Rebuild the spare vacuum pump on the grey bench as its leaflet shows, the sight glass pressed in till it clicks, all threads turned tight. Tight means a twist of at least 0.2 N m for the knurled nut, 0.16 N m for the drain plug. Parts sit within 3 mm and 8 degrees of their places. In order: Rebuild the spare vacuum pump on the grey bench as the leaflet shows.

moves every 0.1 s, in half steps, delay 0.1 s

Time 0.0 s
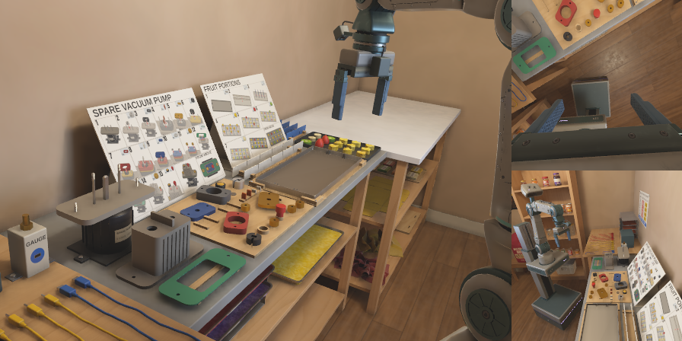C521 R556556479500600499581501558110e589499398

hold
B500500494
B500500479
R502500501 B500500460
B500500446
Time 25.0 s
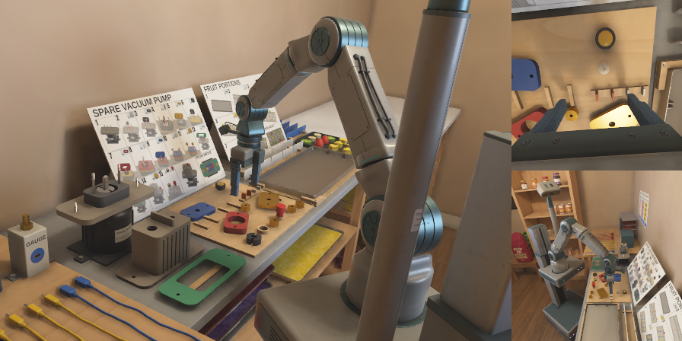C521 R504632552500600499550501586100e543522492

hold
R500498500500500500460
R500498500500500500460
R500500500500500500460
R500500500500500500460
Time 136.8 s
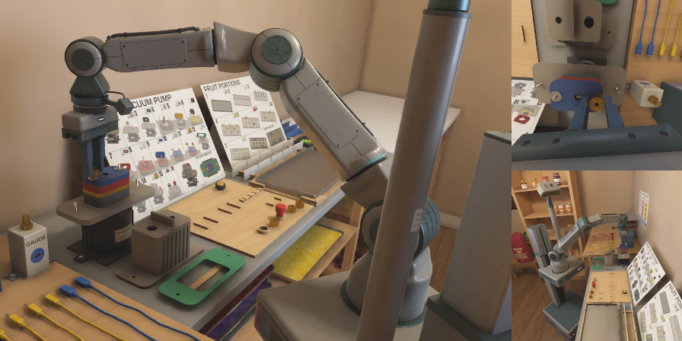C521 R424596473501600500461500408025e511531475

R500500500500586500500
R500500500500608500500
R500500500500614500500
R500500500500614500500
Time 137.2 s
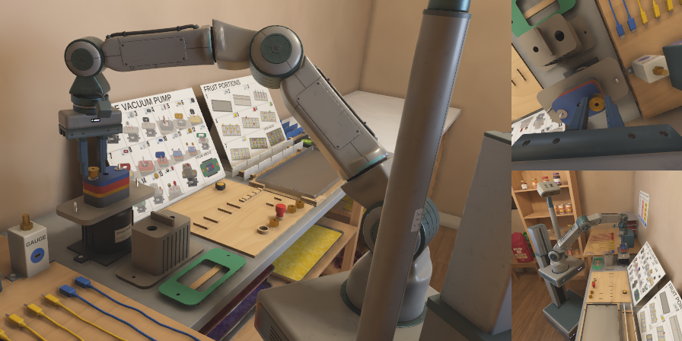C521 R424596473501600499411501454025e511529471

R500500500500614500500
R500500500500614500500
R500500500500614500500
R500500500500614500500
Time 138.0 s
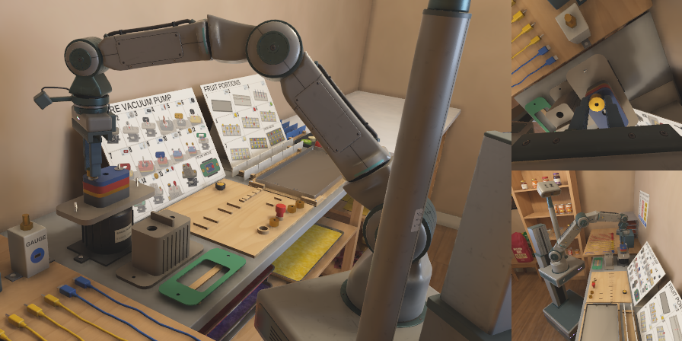C521 R424596473501600499461501592025e510525461

R500500500500614500500
R500500500500614500500
R500500500500614500500
R500500500500614500500
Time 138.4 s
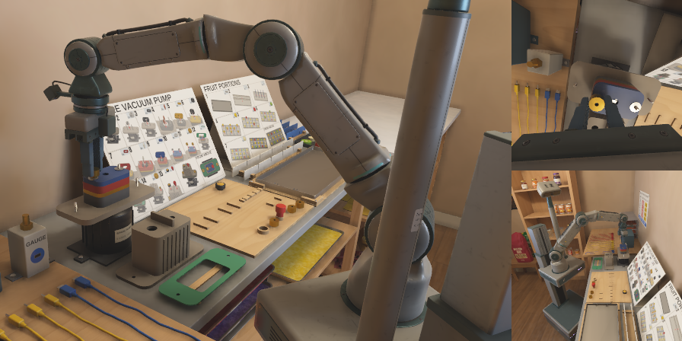C521 R424596473500600499541501591025e510524456

R502500501500614500500
R502500501500614500500
R500500500500614500500
R500500500500616500500
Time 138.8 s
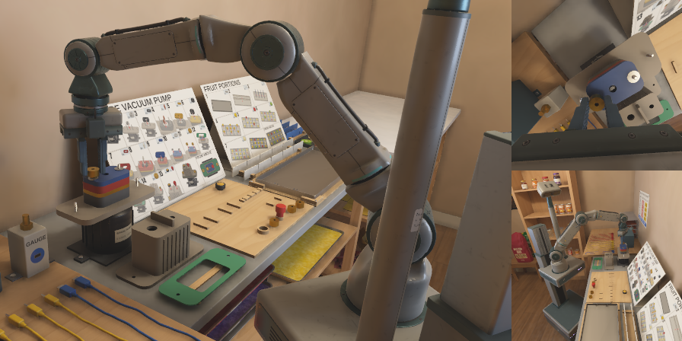C521 R424596473500600500595500532025e509524452

R500500500500616500500
R500500500500614500500
R500500500500614500500
R500500500500614500500
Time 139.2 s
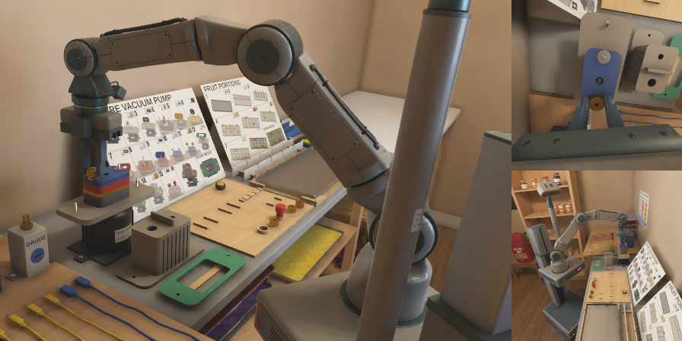C521 R424596473500600500588500452025e507524447

R500500500500614500500
R500500500500614500500
R500500500500608500500
R500500500500570500500
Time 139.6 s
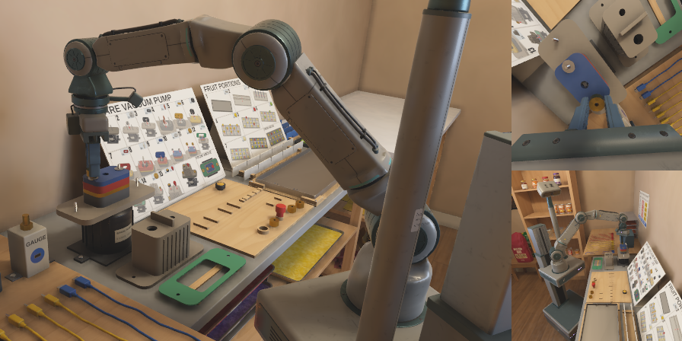C521 R424596473500600500526500404025e506525443

hold
hold
hold
R500500500500500500510
R500500500500500500507
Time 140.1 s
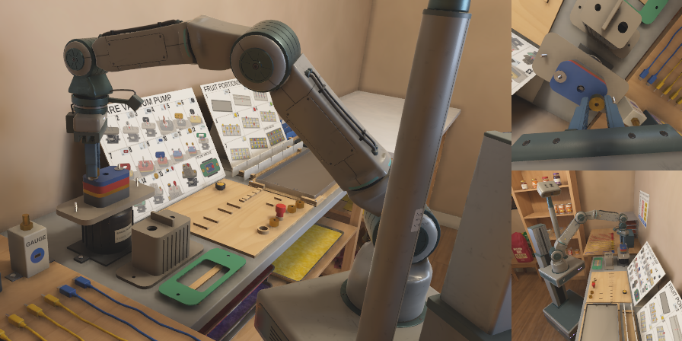C521 R424596473500600500515500401025e506525442

hold
hold
R502500501500476500500
R500500500500432500500
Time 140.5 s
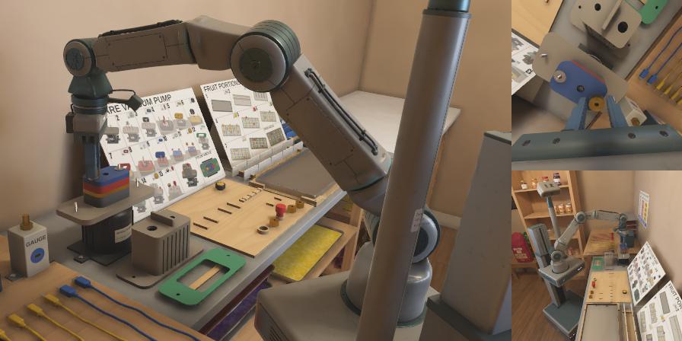C521 R424596473500600500516500401032e506525442

R500500500500398500500
R502498501500386500500
R502500501500386500500
R500500500500386500500
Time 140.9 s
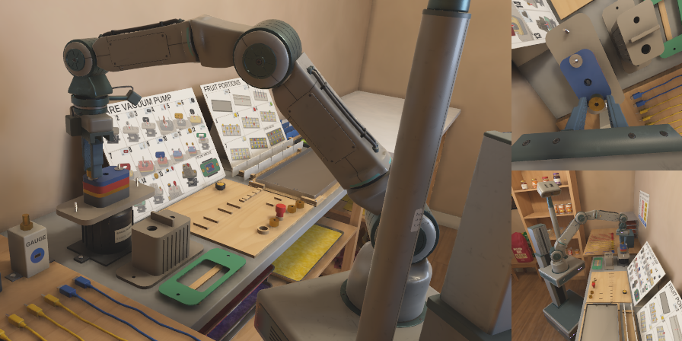C521 R424596473500600500577500436032e507524447

R500500500500386500500
R500498500500386500500
R502498501500386500500
R500500500500386500500
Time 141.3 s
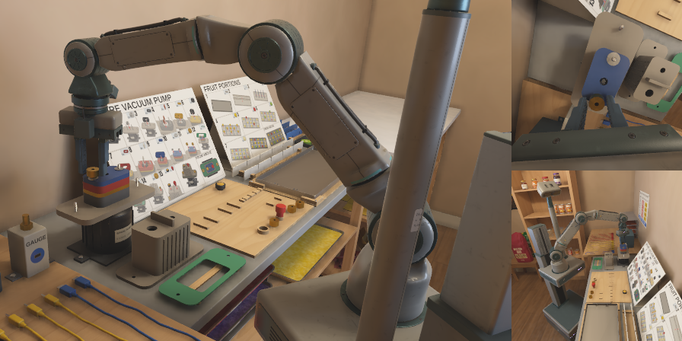C521 R424596473500600500599500512032e509524451

R500500500500386500500
R500500500500386500500
R500500500500386500500
R500500500500386500500
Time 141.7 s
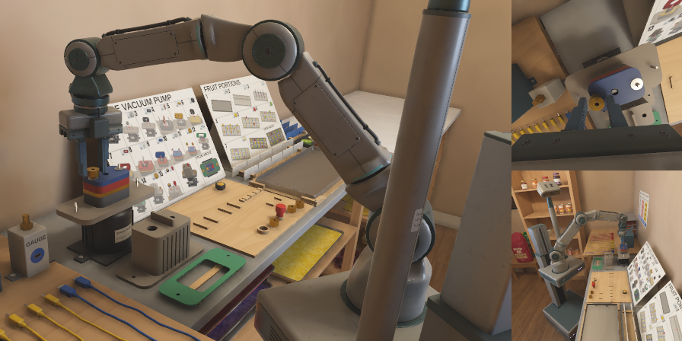C521 R424596473500600499559501581032e510524456

R500500500500386500500
R500500500500384500500
R500500500500384500500
R500500500500386500500
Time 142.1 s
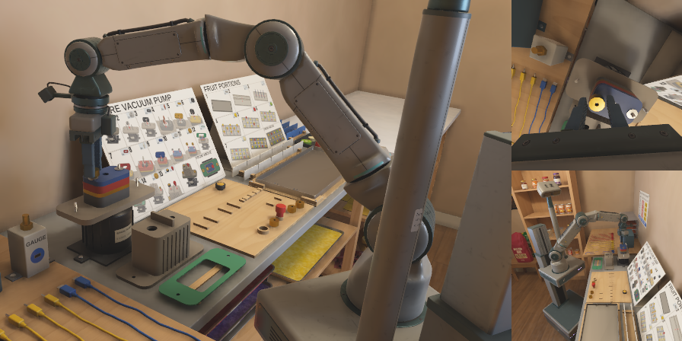C521 R424596473500600499480501598032e510525461

R502500501500386500500
R502500501500386500500
R501500498500386500500
R501500498500386500500
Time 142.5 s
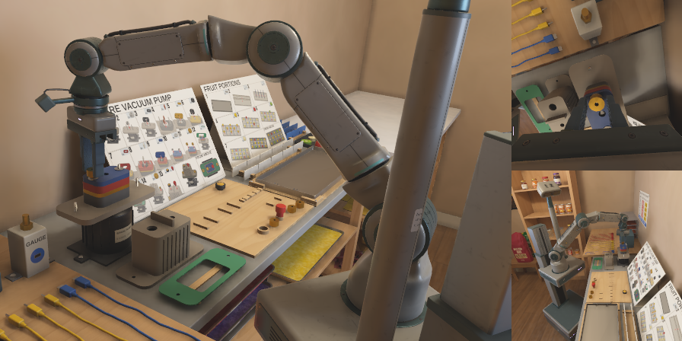C521 R424596473501600499415501552032e511527466

R500500500500386500500
R500500500500386500500
R500500500499386502500
R502500501499386502500
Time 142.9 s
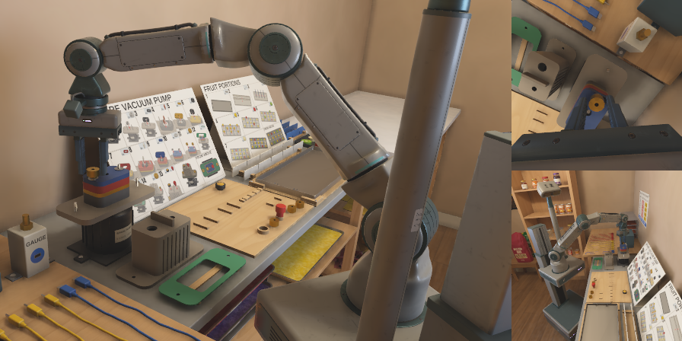C521 R424596473501600499401501483032e511528469

R502498501500386500500
R500500500500386500500
R500500500500410500500
R502500501500454500500
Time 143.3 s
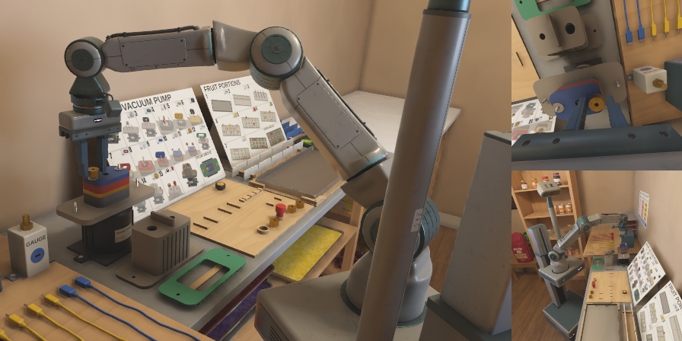C521 R424596472501600499445500416032e511530474

hold
hold
hold
R500500500500500500468
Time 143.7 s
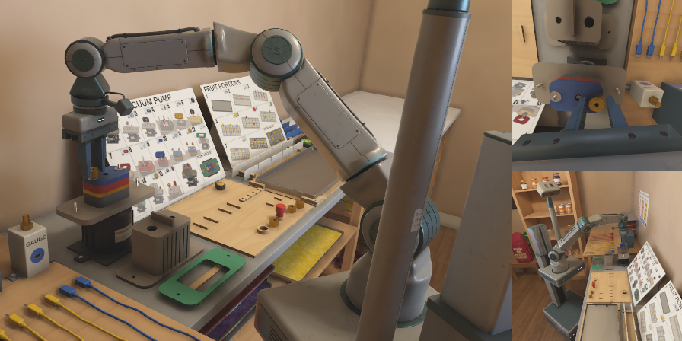C521 R424596473501600500463500407032e511531475

hold
hold
hold
R500500500500524500500
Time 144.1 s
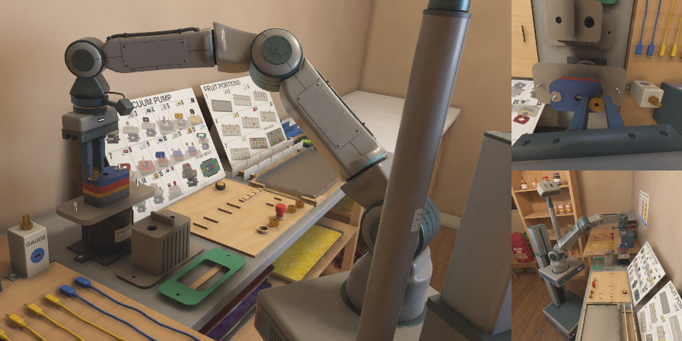C521 R424596473501600500463500407025e511531475

R500500500500568500500
R500500500500602500500
R500500500500614500500
R500500500500614500500
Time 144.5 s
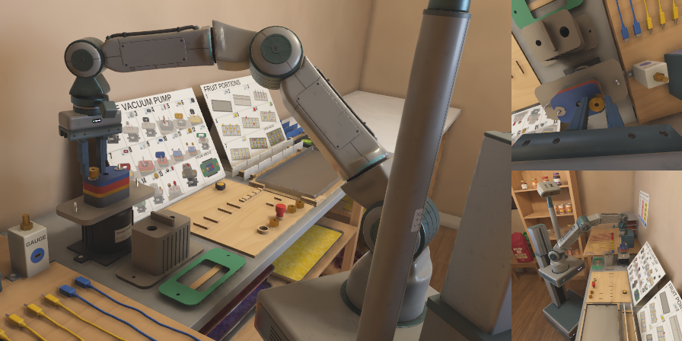C521 R424596473501600499416501446025e511529471

R500500500500614500500
R500500500500614500500
R500500500500614500500
R500500500500614500500
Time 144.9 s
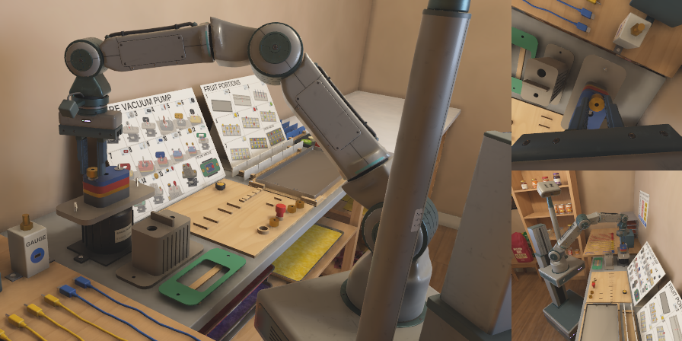C521 R424596473501600499403501524025e511527467

R500500500500614500500
R500500500501614498500
R502500501501614498500
R502500501500616500500
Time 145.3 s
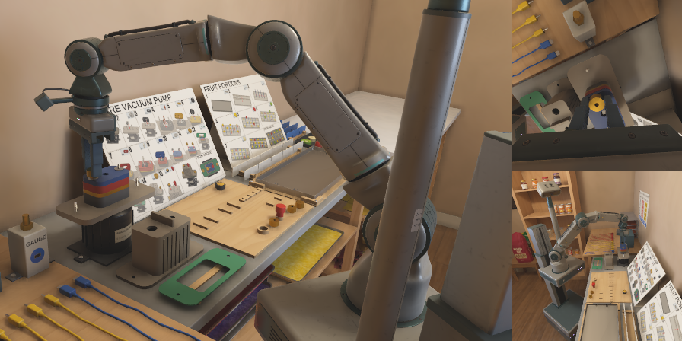C521 R424597473501600499443501582025e511526463

R502500501500616500500
R502500501500614500500
R502500501500614500500
R502500501500614500500
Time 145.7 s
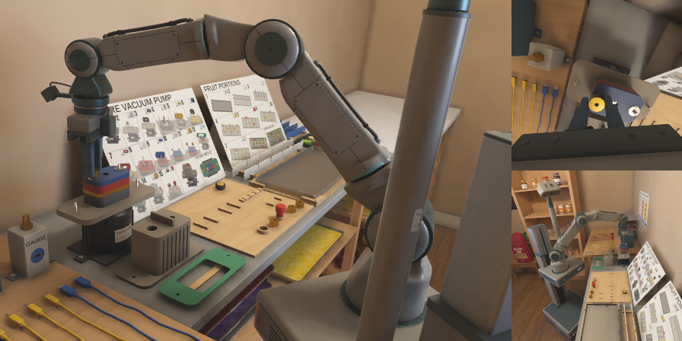C521 R424597473500600499531501595025e510524457

R502500501500614500500
R503500499500614500500
R503500499498614499500
R501500498498614499500
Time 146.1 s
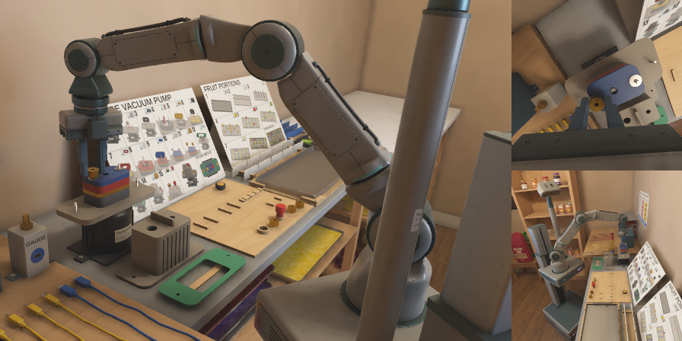C521 R424597473500600500591500542025e509524452

R501500498500614500500
R501500498500614500500
R500500500500616500500
R500500500500616500500
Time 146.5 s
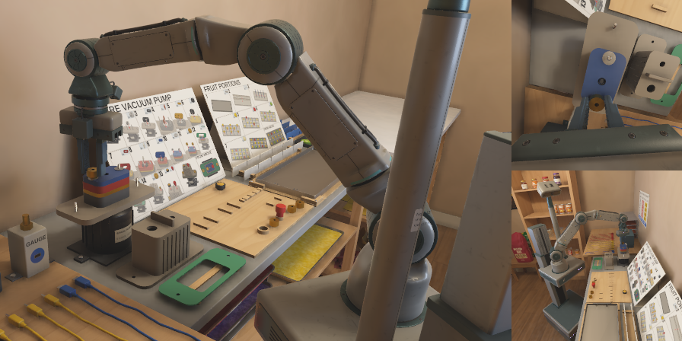C521 R424597473500600500592500461025e507524448

R500500500500614500500
R500500500500614500500
R500500500500614500500
R500500500500590500500
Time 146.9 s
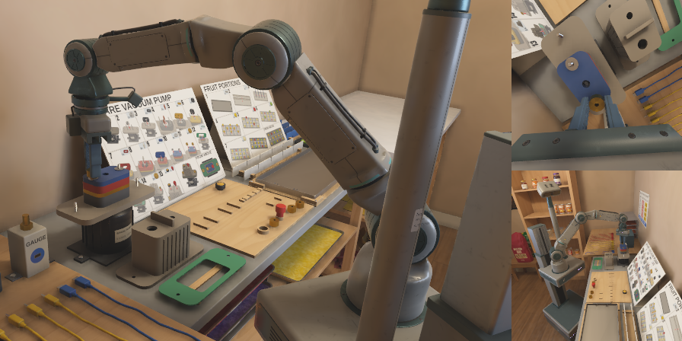C521 R424597473501600500535500406025e506525443

R500500500500546500500
hold
hold
R500500500500500500510
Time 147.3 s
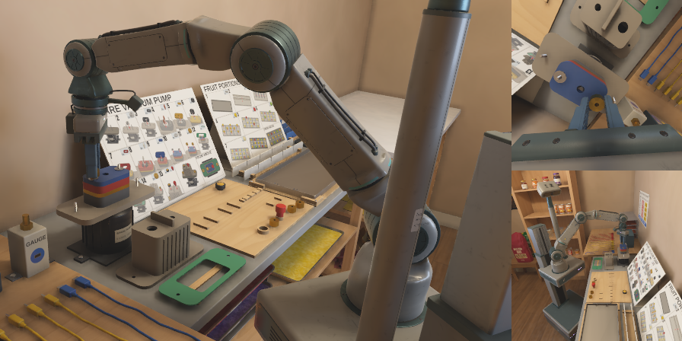C521 R424597473501600500515500401025e506525442

R500500500500500500507
hold
hold
R502498501500492500500
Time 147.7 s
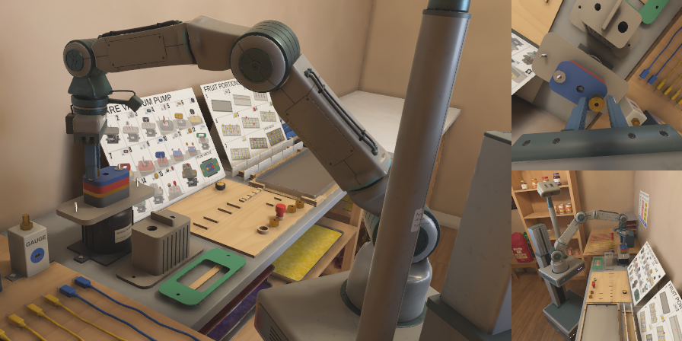C521 R424597473501600500515500401032e506525442

R500500500500454500500
R500500500500412500500
R500500500500390500500
R502498501500386500500
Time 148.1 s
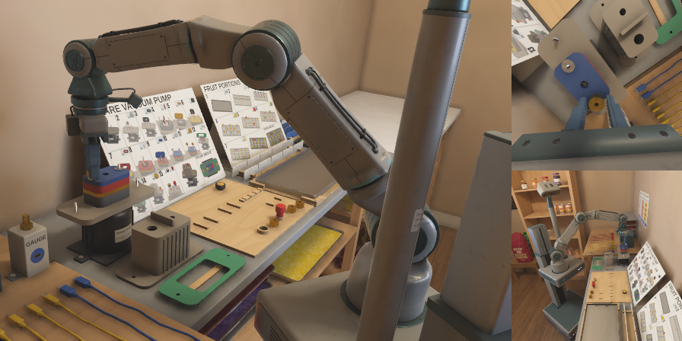C521 R424597473500600500554500416032e506525444

R502500501500386500500
R500500500500386500500
R500500500500386500500
R500498500500386500500
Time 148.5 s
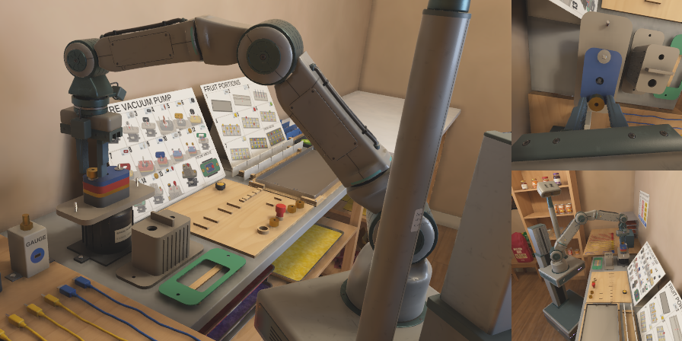C521 R424597473500600500600500492032e508524450

R502500501500386500500
R500500500500386500500
R500500500500386500500
R500500500500386500500
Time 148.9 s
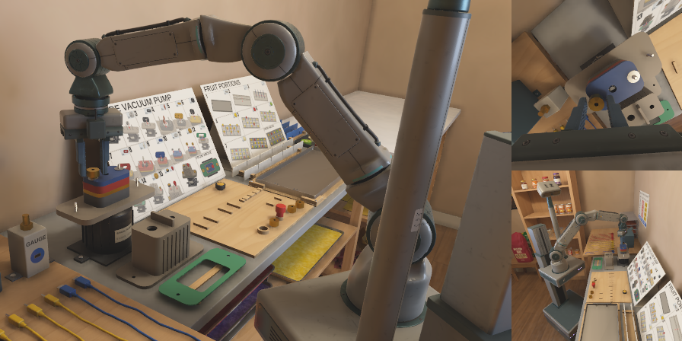C521 R424597473500600500574500567032e509524454

R500500500500386500500
R500500500500386500500
R500500500500386500500
R502500501501386498500
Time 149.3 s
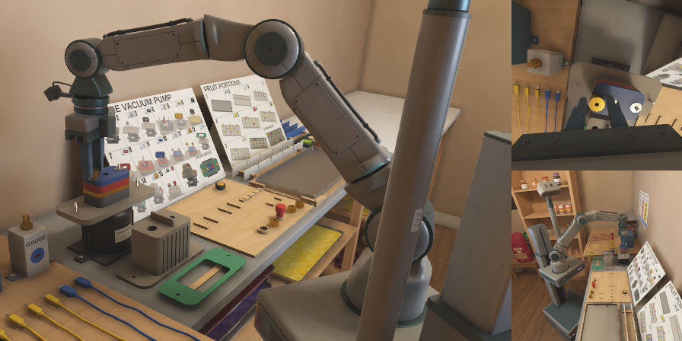C521 R424597473500600499511501599032e510524458

R500500500500386500500
R500500500500386500500
R500498500500386500500
R501498498500384500500
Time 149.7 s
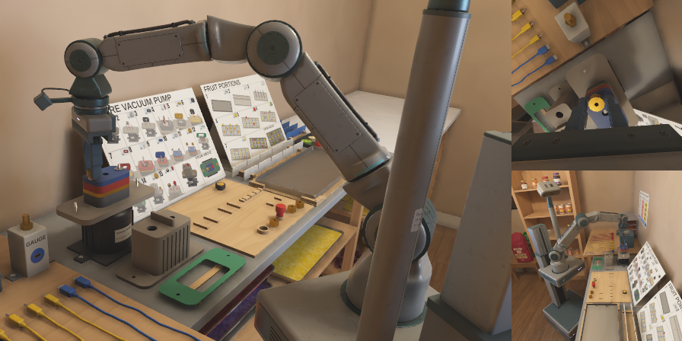C521 R424597473501600499435501576032e510526463

R501500498500384500500
R502500501500386500500
R500500500500386500500
R500500500500386500500
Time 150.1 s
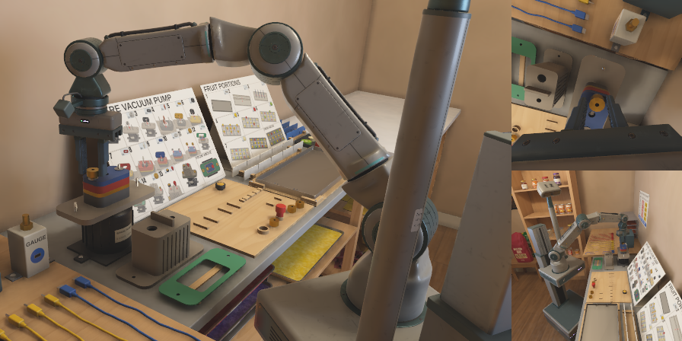C521 R424597473501600499400501504032e511527467

R500500500500386500500
R502500501500386500500
R502500501499386502500
R500500500500394500500
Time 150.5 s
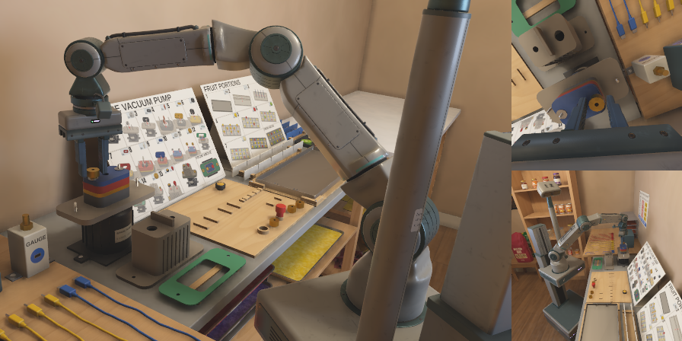C521 R424597473501600500429501429032e511529472

R500500500500432500500
R500500500500472500500
hold
hold
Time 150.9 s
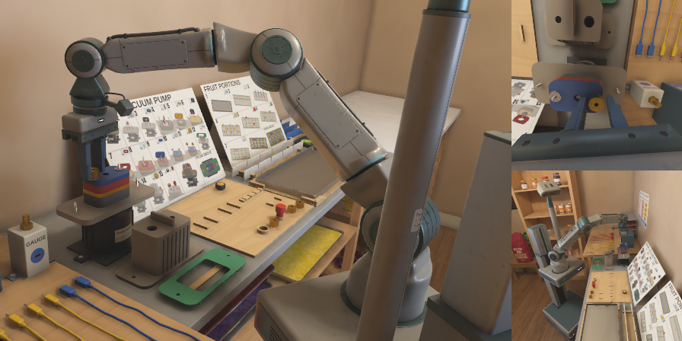C521 R424597473501600500464500407032e512531475

R500500500500502500468
hold
hold
hold
R500500500500508500500
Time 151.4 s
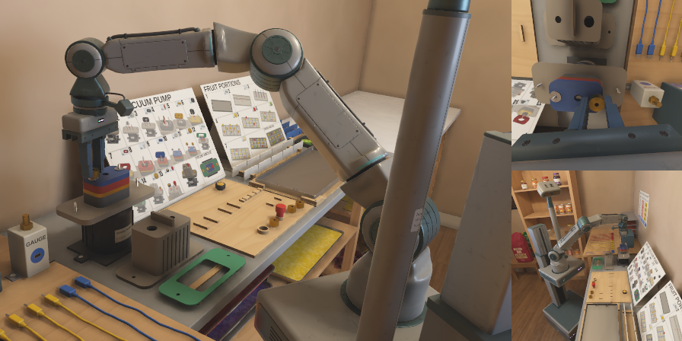C521 R424597473501600500463500407025e511531475

R500500500500546500500
R500500500500590500500
R500500500500614500500
R500500500500618500500
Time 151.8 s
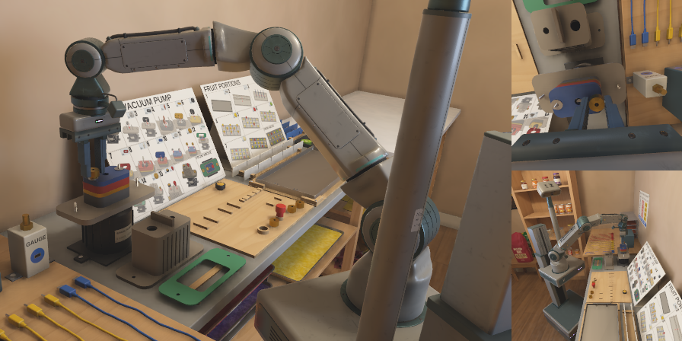C521 R424597473501600500436500423025e511530473

R500500500500618500500
R500500500500618500500
R500500500500618500500
R500500500500618500500
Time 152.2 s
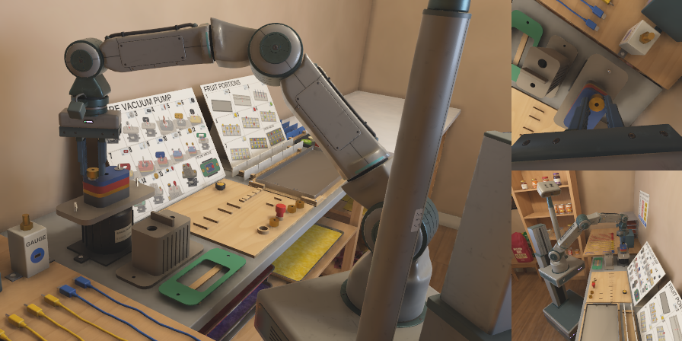C521 R424597473501600499400501508025e511527467

R500500500500620500500
R500500500500620500500
R500500500500618500500
R500500500500618500500
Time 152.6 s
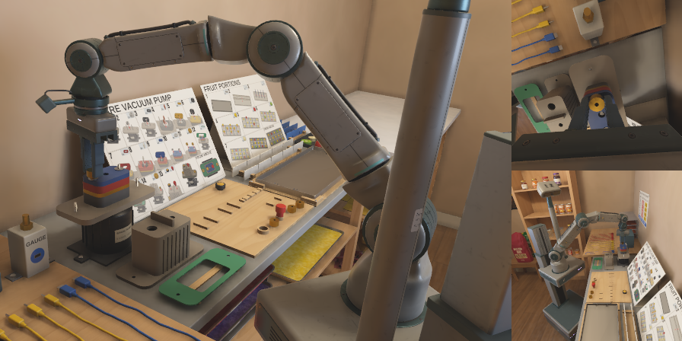C521 R424597473500600499441501581025e511525462

R502500501500618500500
R502500501500618500500
R502500501500618500500
R502500501500618500500
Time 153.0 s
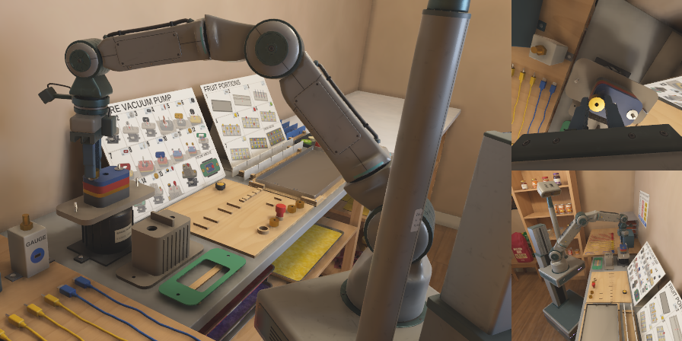C521 R424597473500600499521501598025e510524457

R502500501500620500500
R502500501498620499500
R502500501498618499500
R502500501500618500500
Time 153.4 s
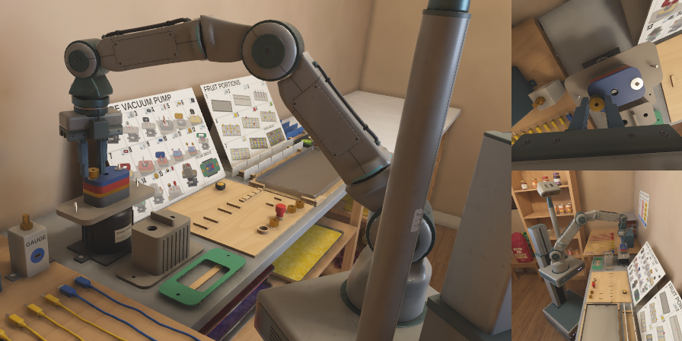C521 R424597473500600500582500557025e509524453

R502500501500618500500
R500500500500618500500
R500500500500620500500
R501500498500620500500
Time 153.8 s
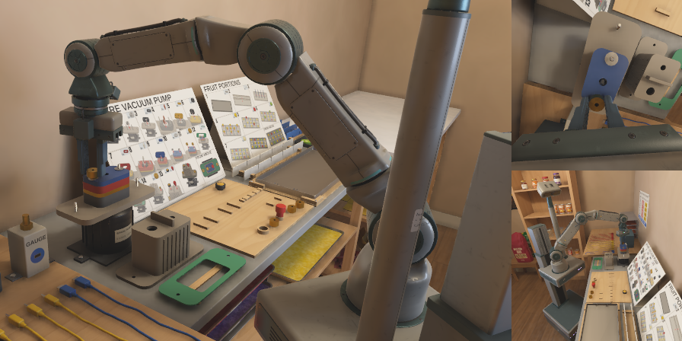C521 R424597473500600500597500476025e508524449

R501500498500620500500
R500500500500612500500
R500500500500574500500
hold
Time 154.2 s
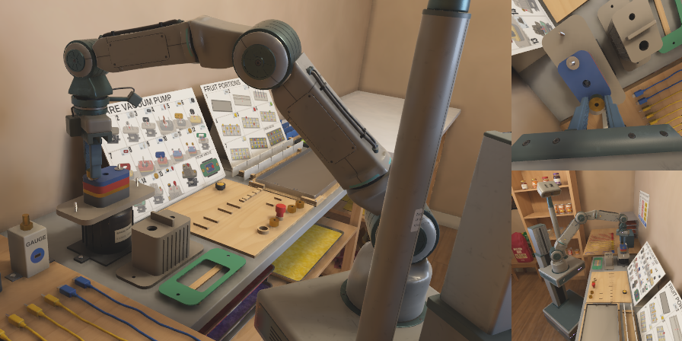C521 R424597473501600500548499412025e506525444

hold
hold
R502500501500520500500
R502500501500536500500
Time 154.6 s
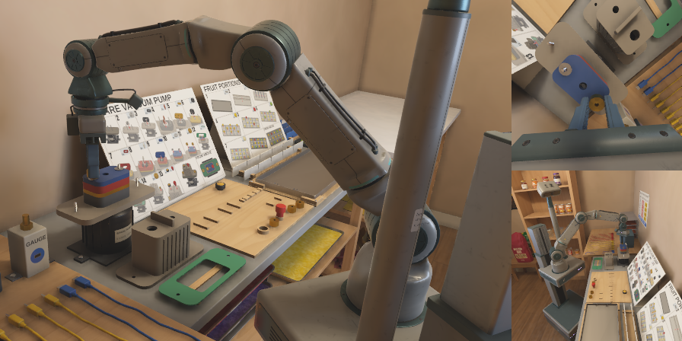C521 R424597473501600500536500407024e506525443

R500500500500528500500
R500500500500512500500
hold
hold
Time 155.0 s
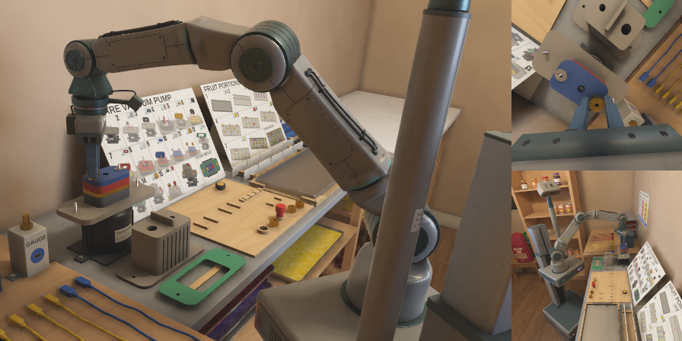C521 R424597473501600500520500402024e506525442

R500500500500502500511
hold
hold
hold
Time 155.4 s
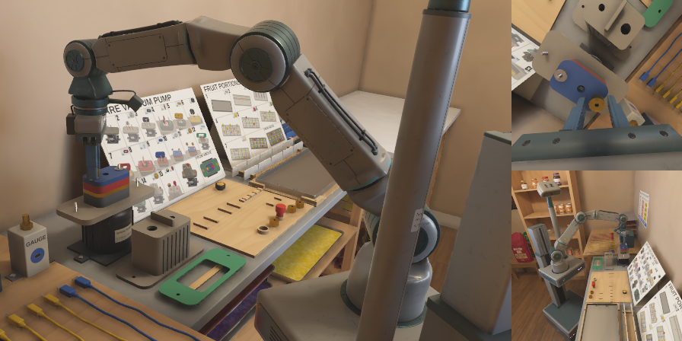C521 R424597473501600500519500402035e506525442

R500496500
R500480500
R505464503500498500500
R533466514500490500500
R563482527500480500500
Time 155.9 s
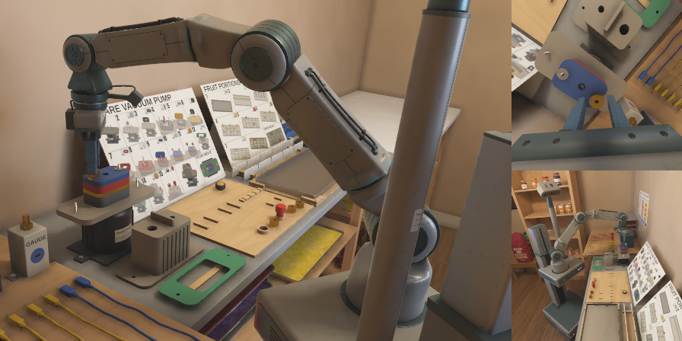C521 R424593473501600500519500402035e506525443

R585502535500472500500
R594518540500470500500
R598528542500468500500
R598530542500468500500
